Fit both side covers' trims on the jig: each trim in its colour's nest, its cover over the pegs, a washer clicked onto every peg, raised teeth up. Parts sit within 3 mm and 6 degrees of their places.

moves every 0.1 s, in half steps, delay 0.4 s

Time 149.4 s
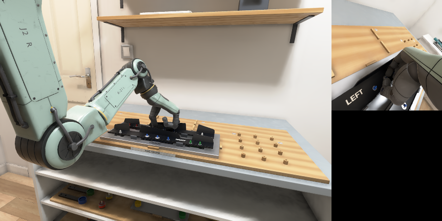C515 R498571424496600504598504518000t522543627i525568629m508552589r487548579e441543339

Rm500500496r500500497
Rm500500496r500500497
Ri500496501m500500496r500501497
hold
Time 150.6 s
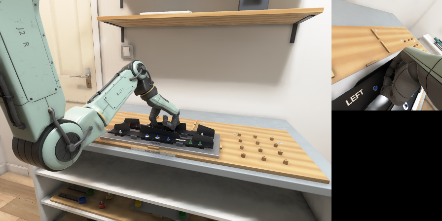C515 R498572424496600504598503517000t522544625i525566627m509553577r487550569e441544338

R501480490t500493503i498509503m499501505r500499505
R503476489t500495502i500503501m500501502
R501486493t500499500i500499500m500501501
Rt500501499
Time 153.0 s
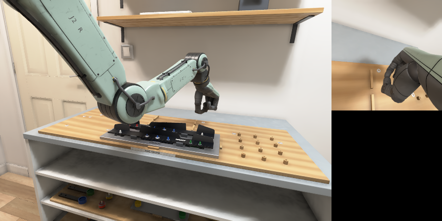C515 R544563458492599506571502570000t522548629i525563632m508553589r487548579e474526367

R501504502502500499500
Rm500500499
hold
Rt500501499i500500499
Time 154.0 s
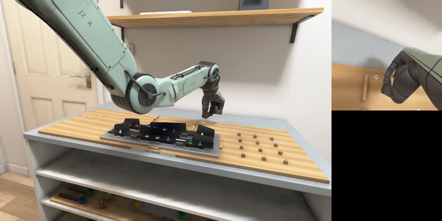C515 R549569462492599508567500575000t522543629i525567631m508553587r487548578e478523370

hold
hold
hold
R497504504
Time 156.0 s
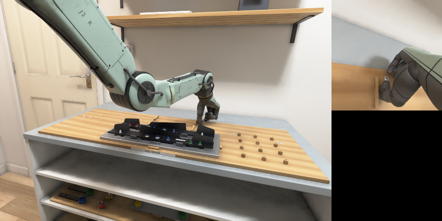C515 R546577467492599508567500574011t522535629i523578631m508553590r487548580e477522372

Ri501495500
Rt500502500i500495500
Rt500503500i500495500
Rt500504500i500495500
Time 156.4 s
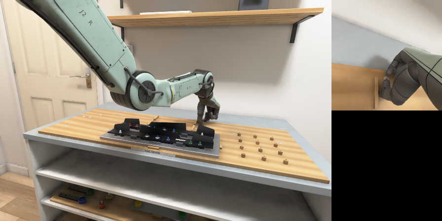C515 R546577467492599508567500574004t522539629i524572631m508553590r487548580e477521373

Rt500501499i500498499m500500499r500500499
R499506498m500500497r500500497
R499502498m500500496
R499494498r500501497
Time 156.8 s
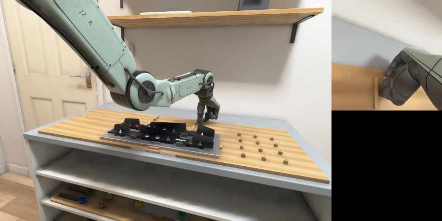C515 R546576467492599508567500574001t522540629i524568631m508553590r487548580e477521373

R499486498
R499480498
R502474499
R501462497m500500499r500500499
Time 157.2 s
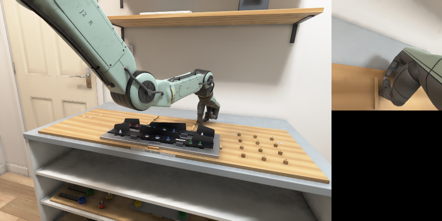C515 R546576467491599507567500574002t522540629i524568631m508553586r487549577e477521373

R497446486500504500500
R492440468498510501500
R485458440498518501500
R481482415498526501500
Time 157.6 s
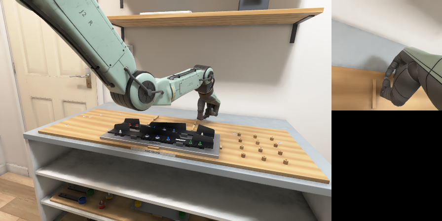C515 R546568467492599507568500574002t522540629i524568631m508553585r487549575e478521373

R479498402498530501500
R479500402498532501500
R479502402496532502500
R478502401496532502500
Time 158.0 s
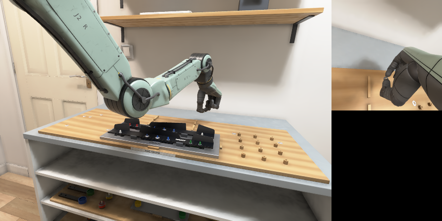C515 R543561455493599508577500564002t522540629i524568631m508553585r487549575e472528365

R478502401496532500500
R477502403496530500500
R479504411496528502500
R482508421496526502500
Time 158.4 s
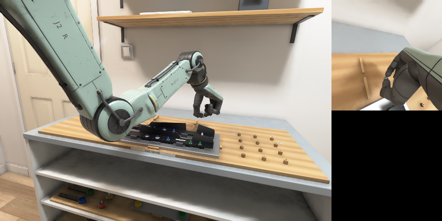C515 R537561430495599509591501541002t522540629i524568631m508553585r487549575e462537352

R488512440496520502500
R493516463496512502500
R497512481
hold
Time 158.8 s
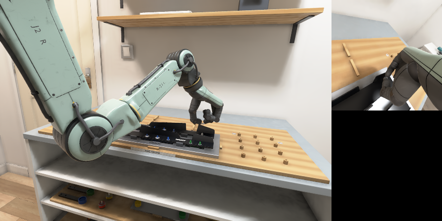C515 R533562412496600509598502522002t522540629i524568631m508553585r487549575e453542342

hold
hold
R504506511
R505514522
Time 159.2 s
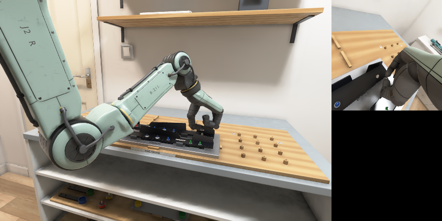C515 R533563408496600508598503518002t522540629i524568631m508553585r487549575e451542339

R508518527
R507520526
R504518516
R502514504
R500512500
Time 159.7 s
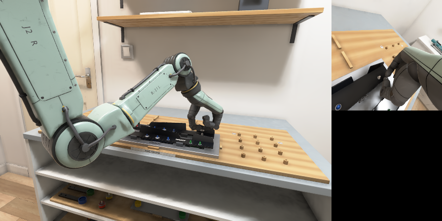C515 R533566411496600508598503518002t522540629i524568631m508553585r487549575e452542341

R499510498
R500506500
hold
R500500500500502500500
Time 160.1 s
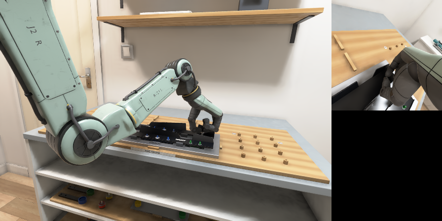C515 R534569414496600508598503518002t522540629i524568631m508553585r487549575e452542342

hold
hold
Ri500499499
Rt500501500
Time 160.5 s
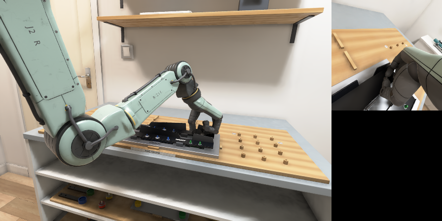C515 R534570414496600508598503518002t522540629i524568631m508553585r487549575e452542341

Rt500499500i500501500
hold
Rt500498500i500502500
Rt500496500i499506500m500500502r500500502
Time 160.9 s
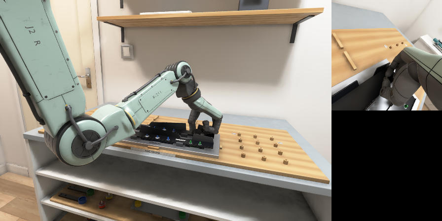C515 R534570414496600508598503518002t522540629i524568631m508553585r487549575e452542341

Ri499507500m500500503r500499503
Rt500498500i499505500r500499504
Rt501501500m500500502
R500498500494500501500m500500502r500500502
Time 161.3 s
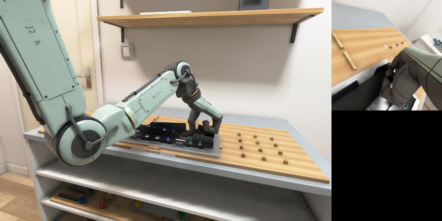C515 R534570414496600508598503518007t522537629i524572631m508553586r487549576e452542341

R501494497489498501500
hold
R500498500498500501500
hold
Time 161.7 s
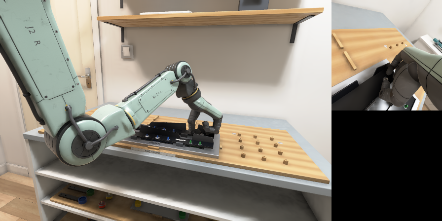C515 R534570414496600506598503518009t522537629i523576631m508553588r487548579e452542342

hold
R497500499i500498500
R496498500t500504500i501495500
Ri501495500
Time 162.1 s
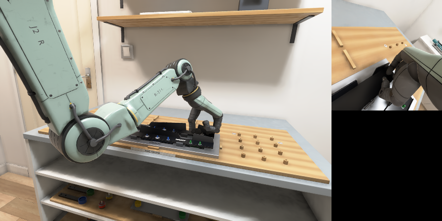C515 R534569414495600503598504518008t523537629i523576631m508553589r487548580e453541343

R498500501i501495500
R500502500t499502500i500496500
R500504500t500502500
R499510498t500503500
R499514498t500500499i500498499
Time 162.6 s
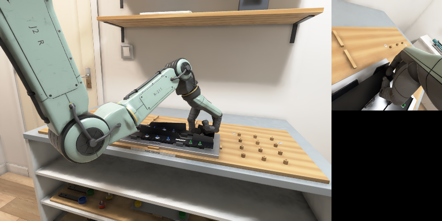C515 R534569414495600503598504518003t523540629i524571631m508553589r487548580e453541343

R500518500t500502498i500497498m500500498r500500498
R499524498t501505497i501495498m500500496r500500496
R497530499498500501500t501507498i501494498
R497536499m500500496r500500496
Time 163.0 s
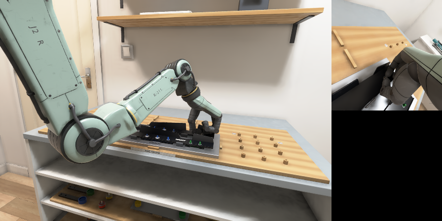C515 R534570414495600503598504518000t522543629i525568630m508553589r487548580e453541343

R497538499m500500496r500500497
R497540499t501504501m500500496r500500497
Rm500500496r500501497
hold
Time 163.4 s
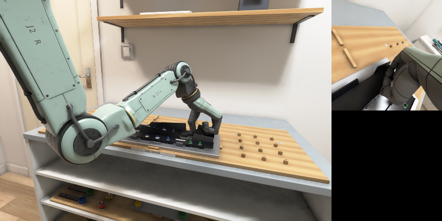C515 R534572414496600504598503518000t522544625i525565627m508553585r487548575e453541342

Rm500500496r500501497
hold
R495536498t501503501
R495526498t500501500i500499500m500500501r500500501
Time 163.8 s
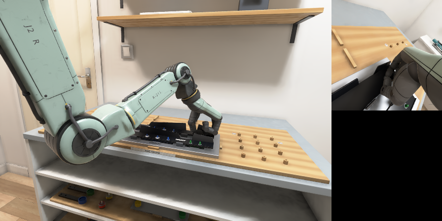C515 R534572414496600504598503518000t522544625i525565626m508553581r487549572e452541342

R496512500t500499500i500500501m500500502
R496502500i500501500
R496492497t500498500
R498480492i500502500m500500501
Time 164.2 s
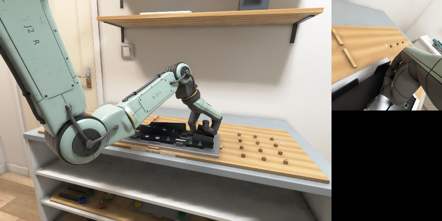C515 R534572414496600504598503518000t522544624i525565626m508553578r487550570e452542342

R501472490t500496500i499503500
R502482492t500496501i499506501m500500503r500499503
Rt500497503i498507503m500500506r500499505
Rt500498503i499506503m500500507r500499506
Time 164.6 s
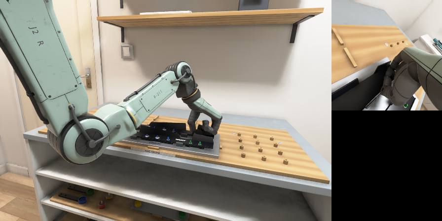C515 R534571413495600503598505518000t522543624i525566627m508553579r487550571e453542343

Rt500498503m499500506r500500505
R500498500t501500502i500500501m499500505r500500504
R501486502t500504501i500496501
R509474504
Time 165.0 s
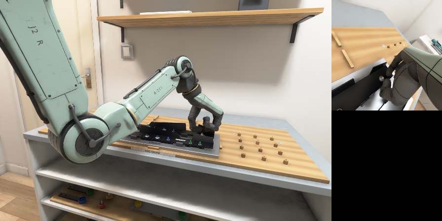C515 R534568412495600503598504518005t522539626i524573629m508553584r487549575e453541343

R533480514502500499500t500504500i500495500
R558492523504500498500t500503500i500495500
R575500530506500499500i500495500
R583500532506500499500t500503500i501495500
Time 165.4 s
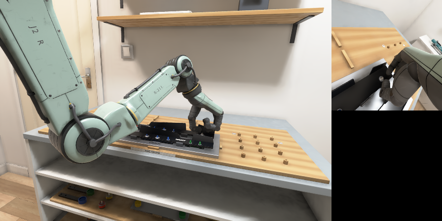C515 R534565412495600503598504518004t522540628i524573631m508552590r487549579e454541344

R586500533505500497500t500503500i501495500
R584502534507500496500t500504500i500495500
R575510530t500504500i500497500
R564518525505500497500t500504500
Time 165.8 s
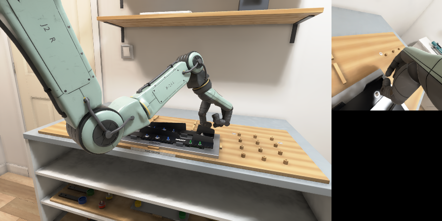C515 R548564418495600506598504518000t522544628i524568631m508552590r487549579e465536351

R544522517t500500499i500498499m500500499
R525522512503500496500t500500499m500500498r500500499
R512514505m500500497r500500498
hold
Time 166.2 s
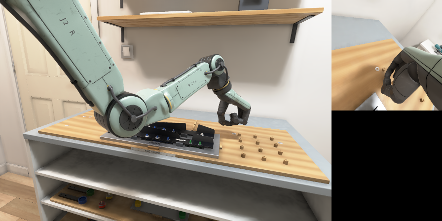C515 R565565425496600509598502519000t522547629i525564631m508552590r487549579e476530357

Rr500500498
Rm500500499
Ri500499499
Rt501498500i500503499m501500500r500500501
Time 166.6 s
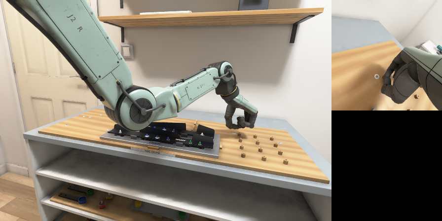C515 R571569427497599510598501519000t522547628i525563631m508552587r487549578e477529358

Rt501492501i499510500m500500502r500500502
Rt500489501i498514500m500500503r500500503
Rt500490500i499512500
Ri499507500
hold
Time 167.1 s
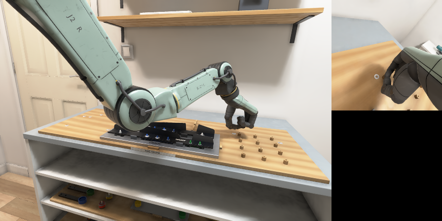C515 R570569427498599511598500519000t523544629i525566630m508552587r487549578e477529358

hold
hold
hold
R499500503
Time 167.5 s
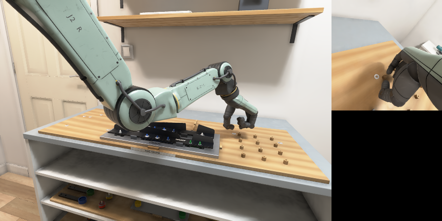C515 R570569427498599511598500519012t522535629i523578631m508552589r487549580e477529358

R502510512
R504520525502502499500
R504528528
R504530523
R502526512
R499520503
R500512500
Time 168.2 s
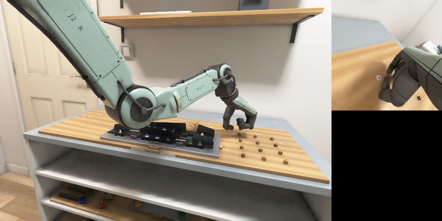C515 R571573431498599511598500518012t522535629i523578631m508552589r487549580e478528360

hold
hold
R500504500499500503500t500501500i500498500
Rt500505500i501495500
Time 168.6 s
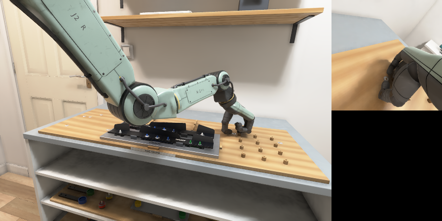C515 R572577433498599512598499518012t522535628i523578630m508552589r487549580e478527361

hold
Ri501495500
Ri500495500
hold
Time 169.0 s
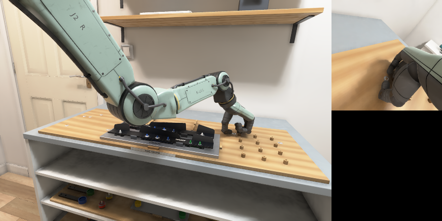C515 R572577433498599512598500518010t523536628i523577630m508552589r487549580e479527361

Rt500501500i500496500
Rt500502500i501495500
Rt500503500
Rt500504500i501495500
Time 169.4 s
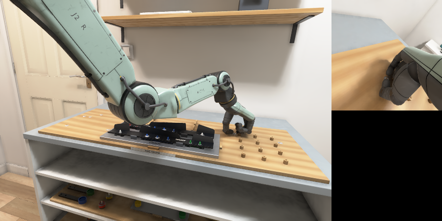C515 R572577433498599512598500518003t523540628i524572630m508552589r487549580e479527361

Rt500500499i500499499
R497504499t500500499m500500498r500500498
R499498498m500500497r500500497
R499492498t500502500i500498500m500500496r500500496
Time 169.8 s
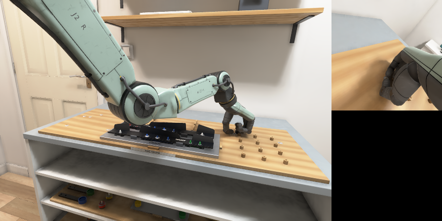C515 R572577433498599512598500518001t523541629i525569631m508552589r487549580e479527361

R500484500
R500480500m500500498
R499472498
R495462496
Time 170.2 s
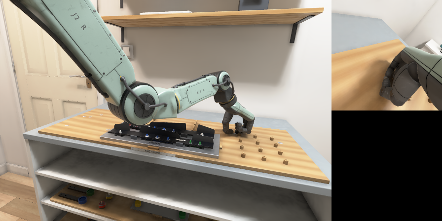C515 R572576433497599511598501518002t522540628i525569630m508553587r487549577e479527361

R479454482
R457454467
R436472450498500501500
R424490439
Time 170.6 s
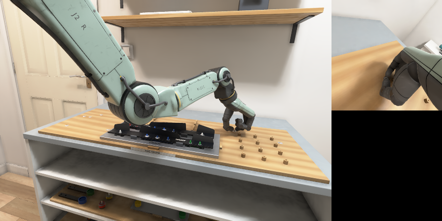C515 R571571433498599511598500518001t522541629i524569631m508553585r487549575e479527361

R419502435
R419504435497498504500
R419502435
R419502435496500502500
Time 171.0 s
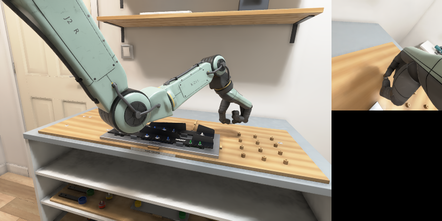C515 R561563424498599511598500517001t522541629i524569631m508553585r487549575e469534353

R417502436
R420502437
R424502439497500504500
R432504446
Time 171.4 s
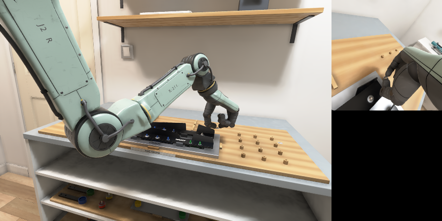C515 R543563410497599511598501518001t522541629i524569631m508553585r487549575e454542340

R447502458
R464502472
R483502486
hold
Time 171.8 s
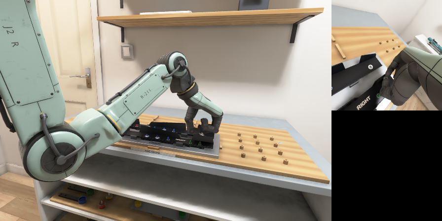C515 R524563395497600509598502518001t522541629i524569631m508553585r487549575e440545328

hold
hold
R501506511498500501500
R504514520
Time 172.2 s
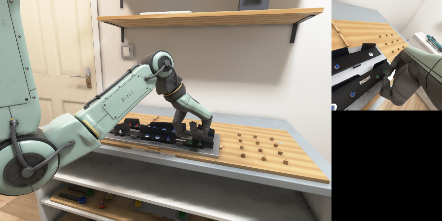C515 R519564391496600509598502518001t522541629i524569631m508553585r487549575e436545324

R507518526
R507520526500498500500
R504518516
R502514504
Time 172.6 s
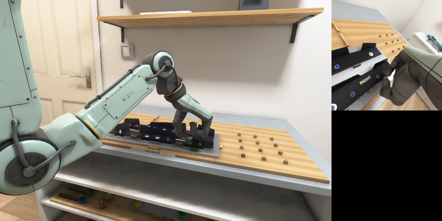C515 R520564392496600508598503518001t522541629i524569631m508553585r487549575e437545326

R500512500
R500512500
hold
hold
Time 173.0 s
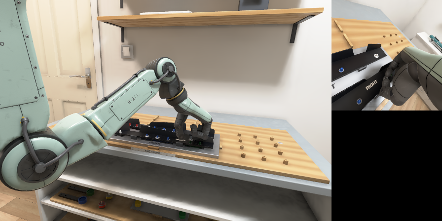C515 R521569397495600508598503519001t522541629i524569631m508553585r487549575e438545327

hold
Rt500501499
Rt500501500i500499500
Rt500499500i500501500
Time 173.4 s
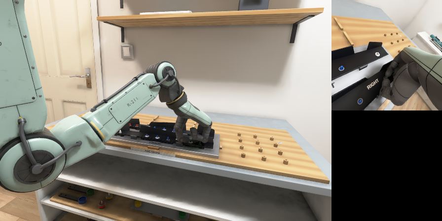C515 R521571397496600508598503519001t522541629i524569631m508553585r487549575e438545326

hold
Rt500498500i500502500
Rt500496500i499506500m500500502r500500502
Rm500500503r500500503
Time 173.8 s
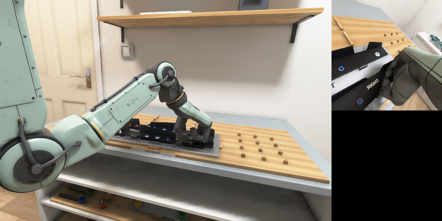C515 R521571397496600508598503518001t522540629i524569631m508553585r487549575e438545326

Rt500498500r500500503
Rm500500503r500500502
hold
R500500500497500499500r500500501
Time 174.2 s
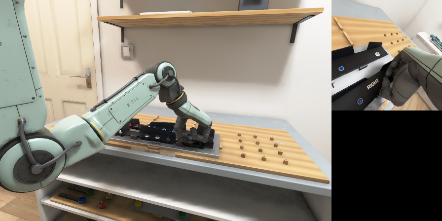C515 R521571397496600508598503518006t522538629i524573631m508553586r487549576e438545326

R500496500493500499500
R502492499489500501500t500501500
hold
R500498500
